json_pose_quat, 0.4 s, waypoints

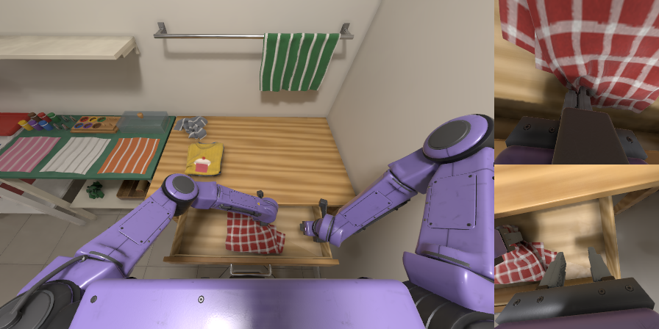R 322 -255 821, 30 0 -95, 0 -100 0, 44. L 393 -68 715, 17 3 -99, 0 100 3, 7. Base. Head 0 54. Camera 123 0 1547, 58 0 -81, 0 -100 0
{"right": {"position": [0.322, -0.255, 0.821], "rotation": [0.002, -0.988, 0.000, -0.151], "gripper": 0.044}, "left": {"position": [0.393, -0.068, 0.715], "rotation": [0.085, 0.003, 0.996, 0.017], "gripper": 0.007}, "base": [0.000, 0.000, 0.000], "head": [0.001, 0.951]}

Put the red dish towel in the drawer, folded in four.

{"right": {"position": [0.322, -0.254, 0.821]}, "left": {"position": [0.380, -0.056, 0.736], "rotation": [0.078, -0.039, 0.994, -0.065], "gripper": 0.002}, "head": [0.003, 0.950]}
